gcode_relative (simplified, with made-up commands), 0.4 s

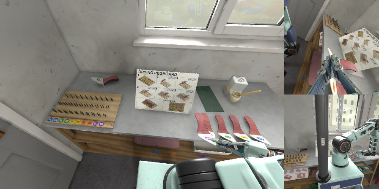R 252 -222 130, 38 84 -38, 64 5 76, 3. Base. Head 6 49. Camera -2 143 757, 66 7 -75, 10 -99 0

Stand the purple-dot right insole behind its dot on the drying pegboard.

G91 G1 X0.0 Y0.0 Z0.0 A0.0 B0.0 C0.0 S0.0
M100 (base) 0.1 41.5 0.0
